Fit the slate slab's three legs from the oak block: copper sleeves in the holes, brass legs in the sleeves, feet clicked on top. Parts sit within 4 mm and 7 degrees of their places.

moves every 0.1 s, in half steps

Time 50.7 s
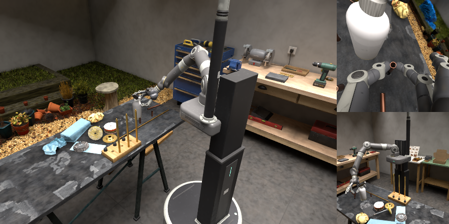C531 R446736683426566485451463579009t500482675i530595676m500515677r470594676e553620654

R506516505
R502510501
R500504500
R501502498
R504502495
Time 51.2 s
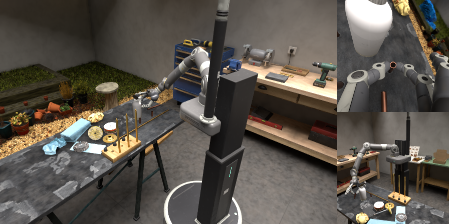C531 R447739684426566485451463579009t500482675i530595676m500515677r470594676e554622655

R505500494
R502500496498500499500
R497502501495500498500
R494504508488500492500
R492504514482500487500
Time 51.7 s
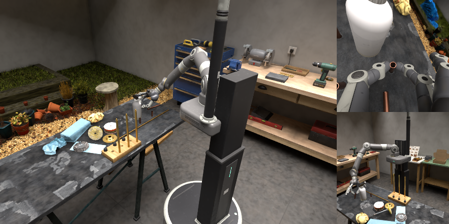C531 R447740684428567482450468581009t500482675i530595676m500515677r470594676e551622654

R489502515478500486500
R490504513480500486500
R493506510484500491500
R497504507490500493500
R498504504
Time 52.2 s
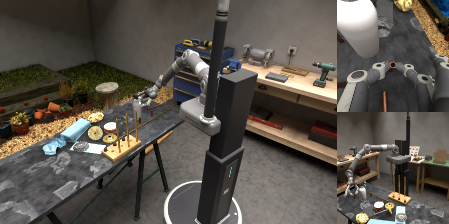C531 R445741687435570471448486584009t500482675i530595676m500515677r470594676e538626652

hold
hold
hold
R499506502498500499500
R498514504495500498500
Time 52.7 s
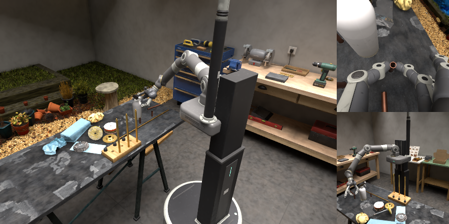C531 R445742687436570470448489585009t500482675i530595676m500515677r470594676e537627652

R497518501
R498516499t500509496m500486494
Rt500503499m500495498
Rt500499500m500501500
Rt500498500m500502500
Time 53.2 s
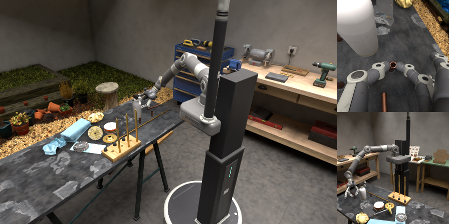C531 R445745687436570469448490585011t500482675i530595676m500516678r470594676e536631652

Rt500497500m500503500
Rt500496500m500503500
Rt500494500i500514492m500506500r500514493
Ri500517491r500517491
R500500500i500517490r500521488
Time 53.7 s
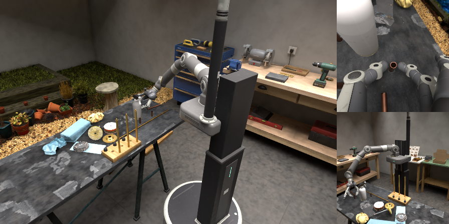C531 R445745687436570469448490585022t500476675i530605671m500522678r470604671e536631652

Ri500515490r500515490
R500496500i500513490r500512491
R504478502i500511492r500509493
R506462505
R505470504
